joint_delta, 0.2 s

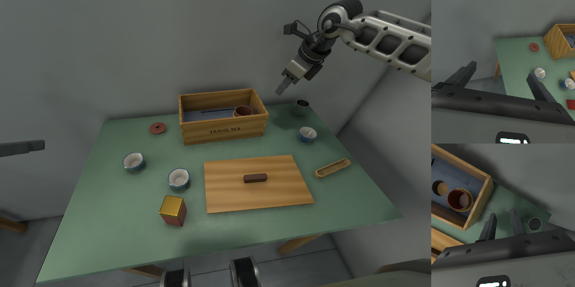R joints 85 54 -79 86 -97 75 -11, 567 -293 131, 35 14 -93, 64 -75 13, 30. L joints 3 38 35 128 -114 94 -12, 411 365 160, 71 -28 -64, -37 -93 0, 110. Torso joints 327. Base. Head -9 49. Camera 117 -12 418, 65 -10 -75, -15 -99 0

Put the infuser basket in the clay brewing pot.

R513477497410533552348494 B500500500
